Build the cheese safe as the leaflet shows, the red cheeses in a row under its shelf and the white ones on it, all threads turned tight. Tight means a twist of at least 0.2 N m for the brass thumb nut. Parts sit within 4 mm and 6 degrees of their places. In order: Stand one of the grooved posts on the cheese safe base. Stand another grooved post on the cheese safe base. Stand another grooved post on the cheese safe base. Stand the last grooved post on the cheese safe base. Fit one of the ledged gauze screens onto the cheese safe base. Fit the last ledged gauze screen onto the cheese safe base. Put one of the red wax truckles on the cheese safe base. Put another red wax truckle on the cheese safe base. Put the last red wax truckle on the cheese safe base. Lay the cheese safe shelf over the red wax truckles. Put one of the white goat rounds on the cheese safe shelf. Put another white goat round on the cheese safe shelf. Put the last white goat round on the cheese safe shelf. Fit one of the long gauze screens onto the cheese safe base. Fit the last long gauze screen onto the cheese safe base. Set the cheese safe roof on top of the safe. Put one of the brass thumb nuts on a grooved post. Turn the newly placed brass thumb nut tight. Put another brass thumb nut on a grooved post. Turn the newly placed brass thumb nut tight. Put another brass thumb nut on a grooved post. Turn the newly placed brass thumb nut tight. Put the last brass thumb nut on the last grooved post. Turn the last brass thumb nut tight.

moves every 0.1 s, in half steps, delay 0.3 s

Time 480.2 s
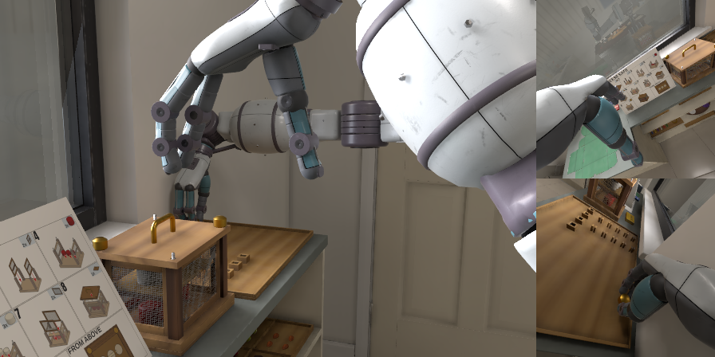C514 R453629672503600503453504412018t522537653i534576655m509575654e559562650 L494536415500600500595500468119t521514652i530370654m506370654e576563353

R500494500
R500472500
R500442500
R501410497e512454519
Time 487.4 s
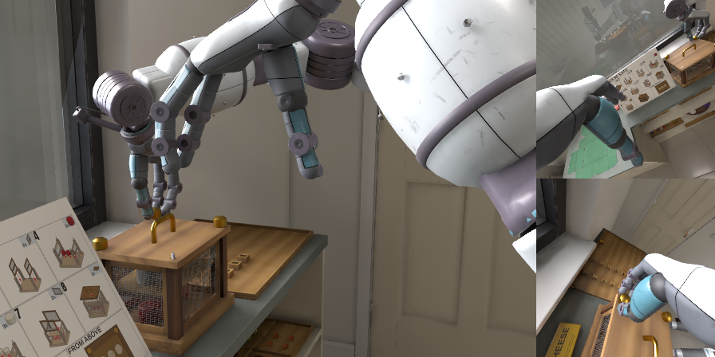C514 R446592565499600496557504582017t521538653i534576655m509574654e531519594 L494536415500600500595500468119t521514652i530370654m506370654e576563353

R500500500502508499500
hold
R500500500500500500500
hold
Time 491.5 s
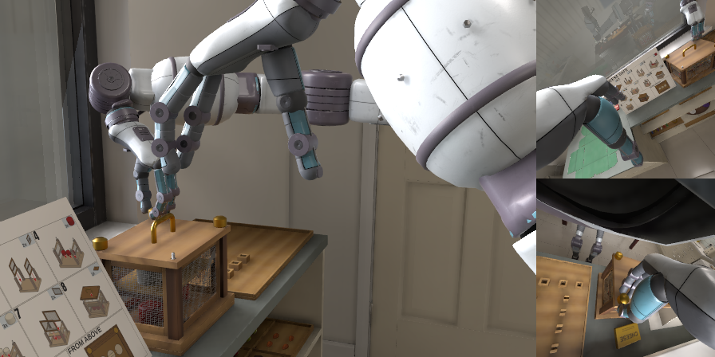C514 R445591565498600500574502432021t521536653i534578655m509578655e530541603 L494536415500600500595500468119t521514652i530370654m506370654e576562353

R501500502500586500500t501502500i500498500m500499500
R502498504498600501500t501506499i500496499m500498498e563500628
R502500504496604502500t501510498i499495499m500497498
R502498504496600502500t501510498i499496499m500495498e566480605
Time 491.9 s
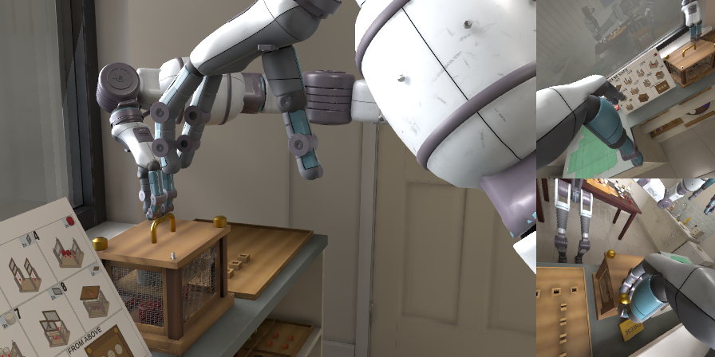C514 R445592565499600504549504413021t521535653i534579655m509574655e533541611 L494536415500600500595500468119t521514652i530370654m506370654e576563353

R503498501496594502500i499495499e560458584
R502496499496588502500
R502498499496580502500e547444548
R502498499496574502500
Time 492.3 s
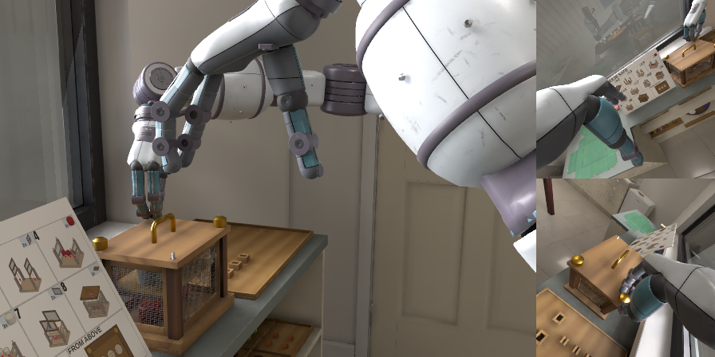C514 R445592566502600505478506403017t521539653i533578655m509575655e546539635 L494536415500600500595500468119t521514652i530370654m506370654e576563353

R503498501497570503500
R502498499499568503500e520428501
R502498499498566501500
R501498497500566500500e505424474
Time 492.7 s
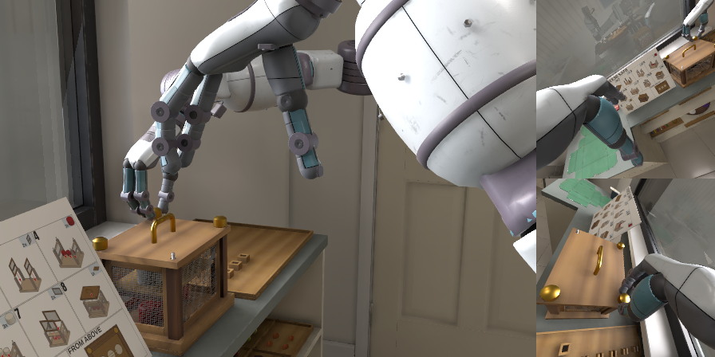C514 R446592566504600503428505431017t521538653i534577655m509574655e555527644 L494536415500600500595500468119t521514652i530370654m506370654e576563353

R501498497500568500500e498448475
R501498497501572502500e485492480
R500498500501576502500e479512480
R500498500502584499500
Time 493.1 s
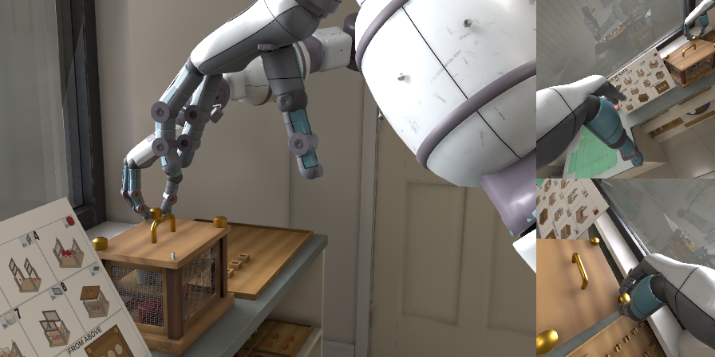C514 R446592566505600502404505473017t520538653i534577655m509574655e558513643 L494536415500600500595500468119t521514652i530370654m506370654e576563353

R499498498502592499500e460474434
R498498496503600501500
R498498496503604501500e446480405
R498498496502606499500
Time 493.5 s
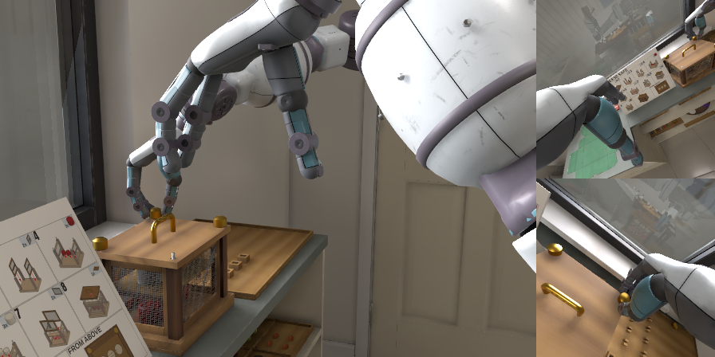C514 R446592566505600499405505531017t521538653i534577655m509574655e554511637 L494536416500600499595500468119t521514652i530370654m506370654e576563353

R499498498504608498500e446506399
R499498498504608498500
R498498496504606498500e453528405
R497498497503606497500t503509498
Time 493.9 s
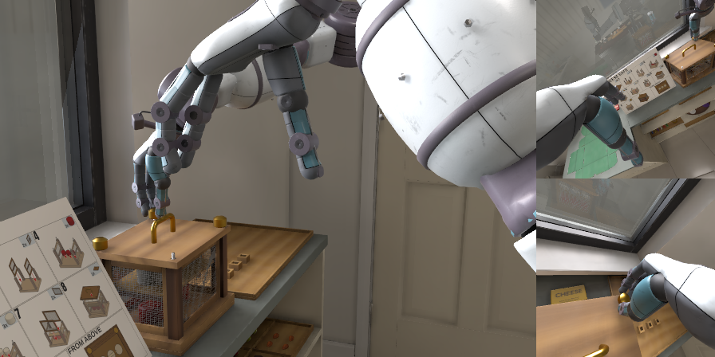C514 R446592566503600496452505588017t520538653i534577655m509574655e544508621 L494536415500600500595500468119t521514652i530370654m506370654e576562353

R497498499501606497500e458546413
R499498498502598499500e470538426
R499498498502582499500e477530438
R497498499502556499500t501504499i500498499m500497499
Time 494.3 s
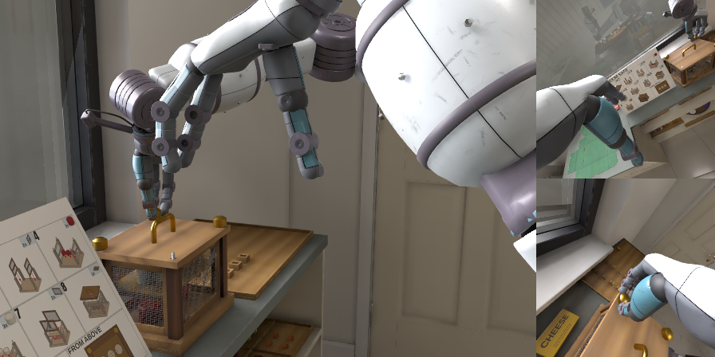C514 R446592565501600496528504596017t520538653i534577655m509574655e534514602 L494536415500600500595500468119t521514652i530370654m506370654e576562353

R498496501502526499500t499500500i500499500m500499500e493506473 Le498500501
Rt500499500i500501500m500501500
Rt500499500
Rt500499500i500501500
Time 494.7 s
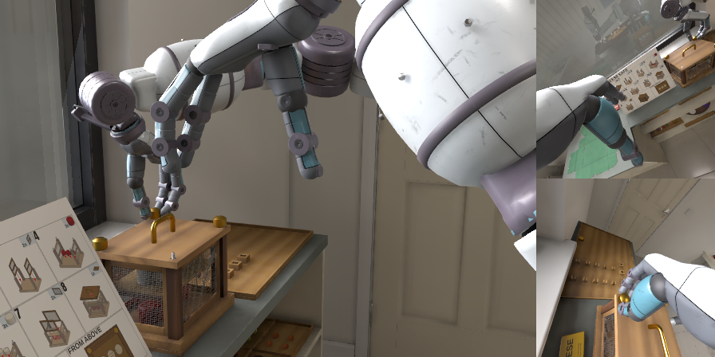C514 R446592565499600497571503570018t520538653i534578655m509575655e529521589 L494536415500600500595500468119t521514652i530370654m506370654e576562353

Rt500498500i500501500m500501499
Rt500495500i500505500m500505499
Rt501495500m500509499
Rt501498500i500503500
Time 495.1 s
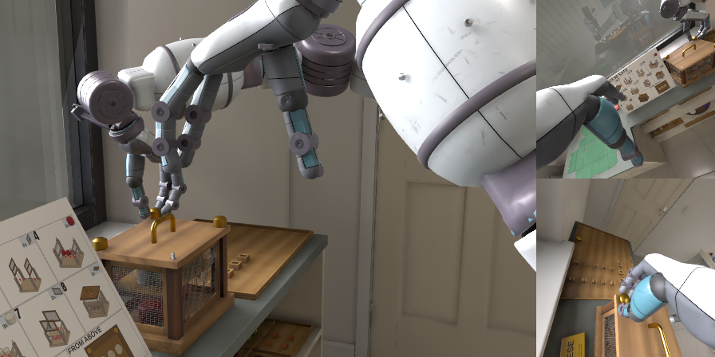C514 R446591565499600498572502570021t520536653i534579655m509577655e529520589 L494536415500600500595500468119t521514652i530370654m506370654e576562353

R500500500500498500500m500503500
R500500500500476500500e506496519
R501498502500448500500
R501498502500422500500m500499500
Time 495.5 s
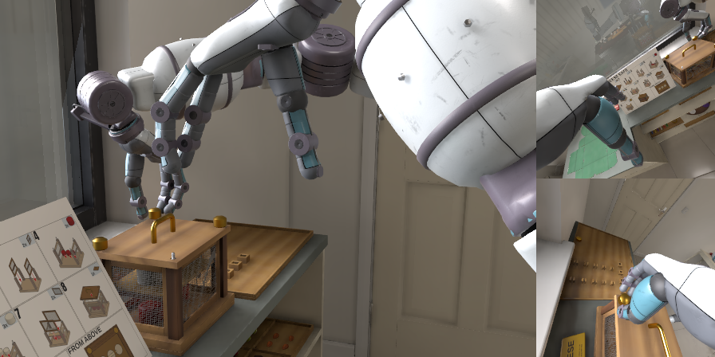C514 R446591565499600498572502570032t521532653i534583655m509585654e529520589 L494536415500600500595500468119t521514652i530370654m506370654e576562353

R503498501500406500500e530444557
R502500499500398500500
R502498499498396501500e539466586
R501500502498396501500
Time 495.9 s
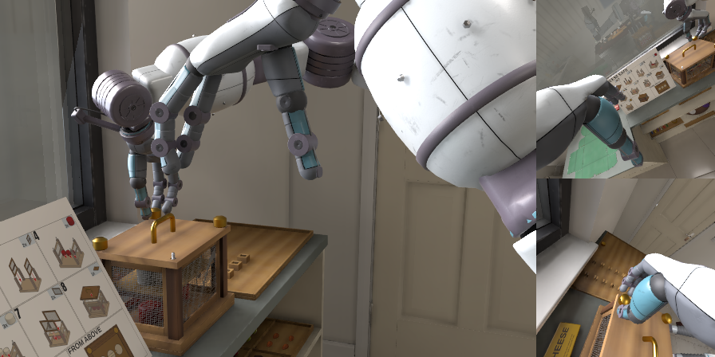C514 R446591565501600497535502593030t521533653i534583655m509584654e532517595 L494536415500600500595500468119t521514652i530370654m506370654e576563353

R501500502498396501500
R501500502498396501500e553492599
R501500502496396502500e554498595
R500500500496398502500
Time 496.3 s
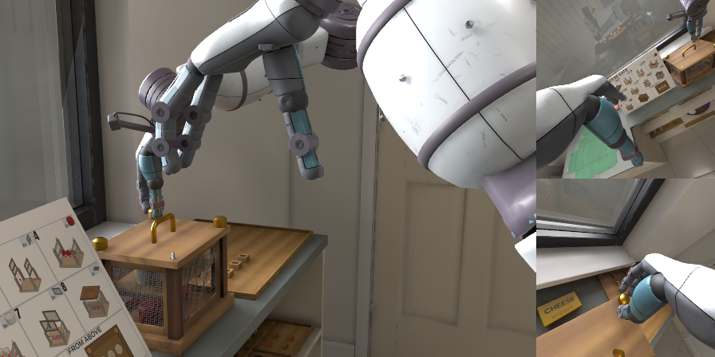C514 R446591566504600499452503587030t521533653i534583655m509583654e542508616 L494536415500600500595500468119t521514652i530370654m506370654e576563353

R500500500496400502500e548528586
R501500502496408500500
R499502503496416500500e532536558
R497502503496422502500
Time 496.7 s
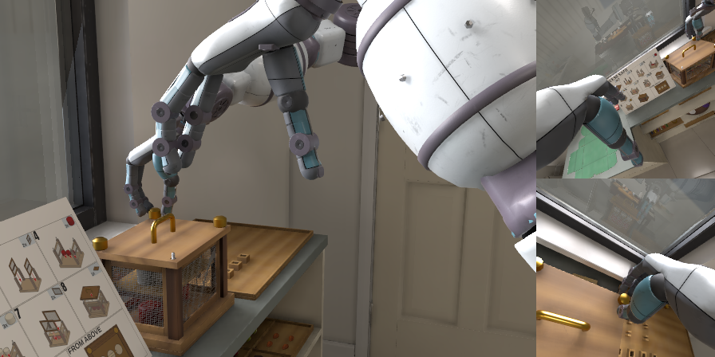C514 R446591565505600501408504539030t521533653i534583655m509583654e550509631 L495536415500600500595500468119t521514652i530370654m506370654e576563353

R499500503496428502500
R498500501496432500500
R498502501497434499500e497550514
R497504503497434499500e490542502
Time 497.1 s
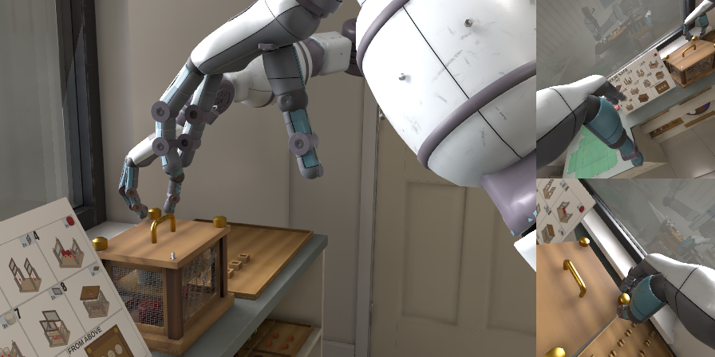C514 R446591566504600503403505477030t521533653i534583655m509583654e557516643 L494536415500600500595500468119t521514652i530370654m506370654e576563353

R496500502497434499500
R497500499497434499500
R500500500499430498500e465556471
R498504501498422496500
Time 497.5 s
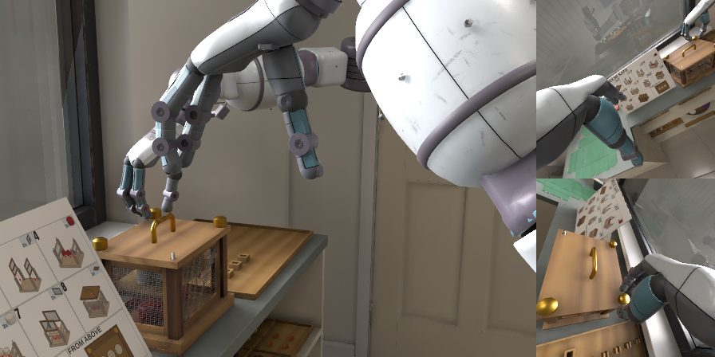C514 R446591566502600504430504429030t521533653i534583655m509583654e556529646 L494536415500600500595500468119t521514652i530370654m506370654e576563353

R497502499498416496500e448540437
R499506498499408498500
R498500496501402497500e437514398
R500502496501398497500
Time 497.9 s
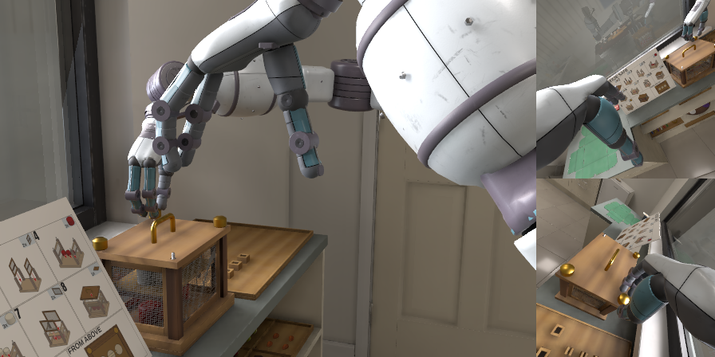C514 R446591566501600503480504402030t521533653i534583655m509583654e548540638 L494536415500600500595500468119t521514652i530370654m506370654e576563353

R500500496501402497500t501503500i500496500m500498500
R500502496503416497500t501506500i500494500m500495500e448490378
R501502497503436497500i500494500
R502500499504466498500t500505500i500494500m500495500
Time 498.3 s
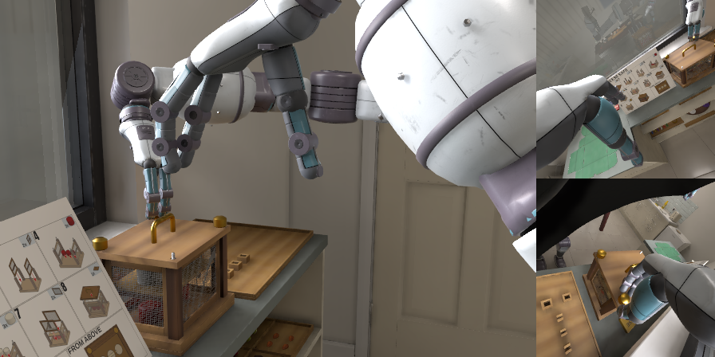C514 R446591566498600501543502410030t521533653i534583655m509583654e538542622 L494536415500600499595500468119t521514652i530370654m506370654e576562353

R502502499504498498500t500500499i500498500m500495500
R501500502504532498500m500495500
R499502503502560499500t500500499m500495500e526504574
R500500504500584500500t500505499i499496499m500500499
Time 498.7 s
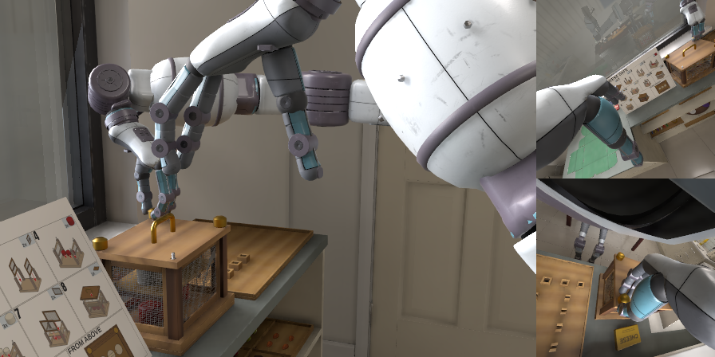C514 R446591565498600501572502431020t521537654i534577655m509577655e530541604 L494536415500600500595500468119t521514652i530370654m506370654e576563353

R502498504498598501500t501508499i499494499m500499499e559500625
R502498504498604501500t501511498i499492498m499498498
R503498501496602502500t502510498m499496498e565482605
R503498501496594502500e567460589
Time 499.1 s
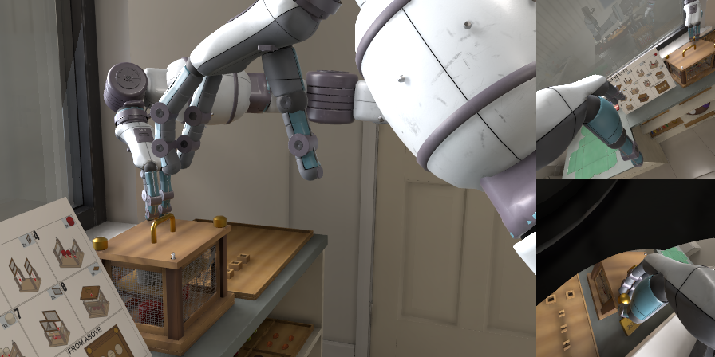C514 R445592566500600505534504406019t521537653i534576655m509576655e535542617 L494536415500600500595500468119t521514652i530370654m506370654e576563353

R502498499496588502500
R502498499496582502500t503509498e548444549
R502498499497574503500
R502498499499570503500e530430516
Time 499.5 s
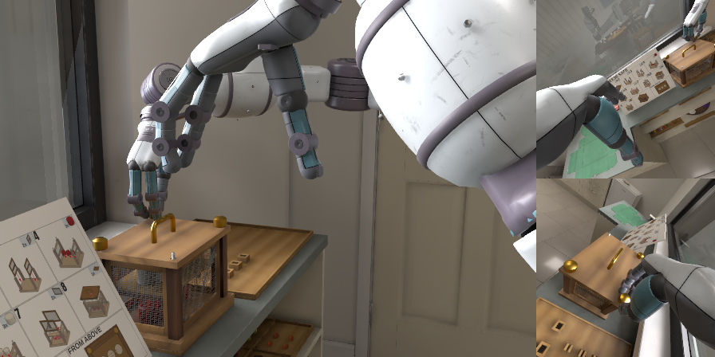C514 R446592566503600505464506407017t520539653i535576655m509575654e548537638 L494536415500600500595500468119t521514652i530370654m506370654e576563353

R500498500499568503500
R500498500498566501500e515424490
R502498499498566501500
R501498497501568502500e498446473
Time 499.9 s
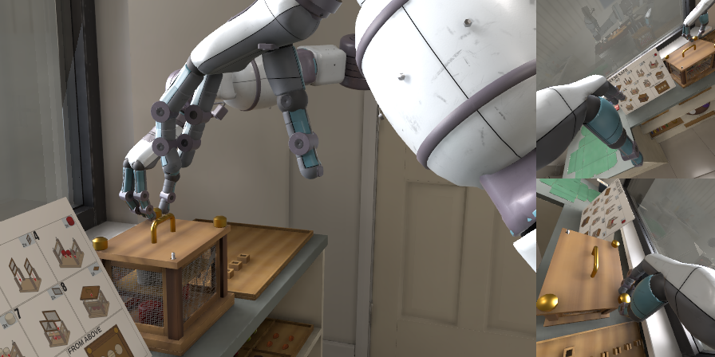C514 R446592566504600503417505445017t520538653i535576655m508575654e557520645 L494536415500600500595500468119t521514652i530370654m506370654e576562353

R501498497501570502500e487486479
R499498498500574500500e478508479
R499500498502582499500
R499498498503592501500
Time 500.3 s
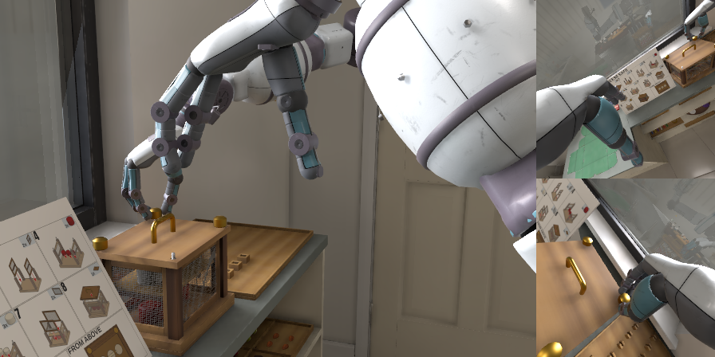C514 R446592566505600501401505485017t520538653i535576655m508575654e557510641 L494536415500600500595500468119t521514652i530370654m506370654e576563353

R499498498503600501500t504509498e455474421
R499498498502604499500
R497498499504606498500e447492403
R497500499504606498500
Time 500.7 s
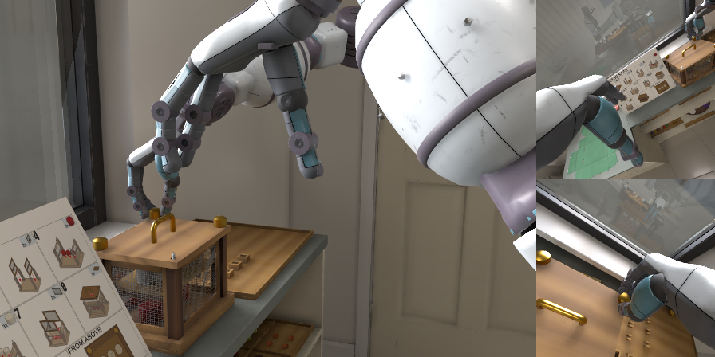C514 R446592566504600498411505546017t520538653i535576655m508575654e552510634 L494536415500600500595500468119t521514652i530370654m506370654e576562353

R499498498504606498500e449516402
R499498498504606498500
R497498499504606498500e454540409
R497500499501606497500
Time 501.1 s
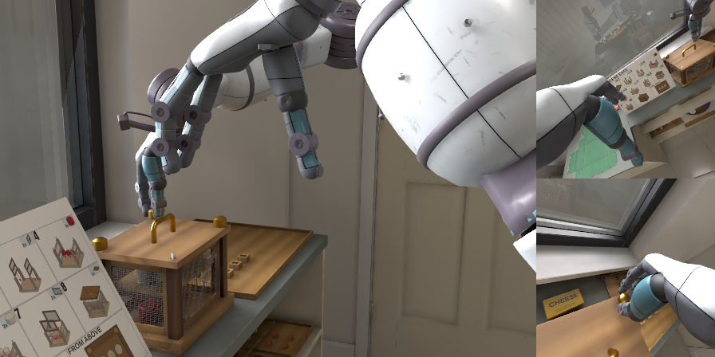C514 R446592566502600496469505595017t521538653i535576655m508575654e541509616 L494536415500600499595500468119t521514652i530370654m506370654e576562353

R497500499501598497500i498492498m500498500e468540420
R498498501501582497500
R500498500502558499500t502505499i499496499m500499500e484520455
R500498500502530499500t500501500i500500499m500499499
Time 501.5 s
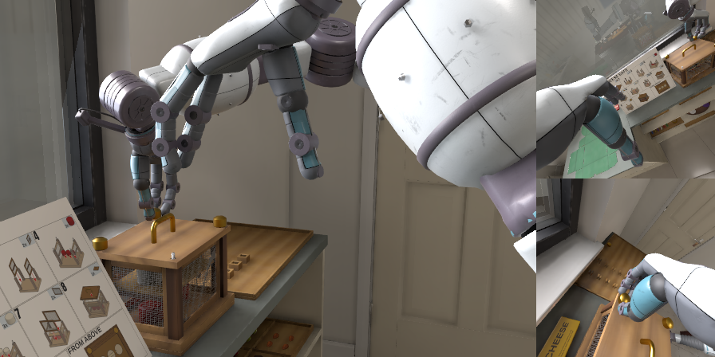C514 R446592565500600496551504586017t521538653i534576655m508575654e531518595 L494536415500600500595500468119t521514652i530370654m506370654e576563353

R500496500t500499500i500501500m500500499
Rt500499500i500501500m500500499
Rt500499500i500501500m500501500
Rt500499500i500501500m500501500
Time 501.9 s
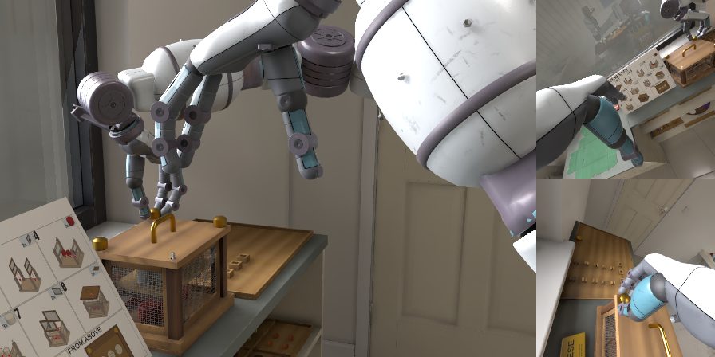C514 R446592565499600497572502569018t521538653i534577655m508576654e529521589 L494536415500600500595500468119t521514652i530370654m506370654e576562353

Rt500495500i500504500m500505500
Rt501495500i500507500m500507500
Ri499505499
Rt501500500m500503500
R500500500500498500500t500501500
